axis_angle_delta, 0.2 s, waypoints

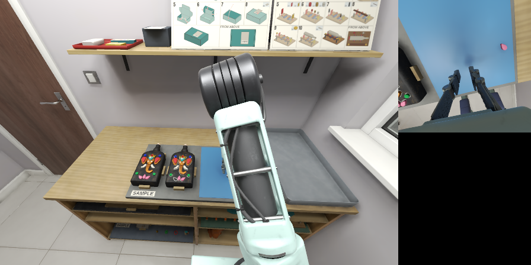R 477 13 96, 0 1 -100, -1 -100 -1, 28. Base. Camera 5 139 734, 77 4 -64, 5 -100 0

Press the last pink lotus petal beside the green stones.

position: 1.2 -5.0 -0.9; rotation: 0.00 0.00 1.00 18.5
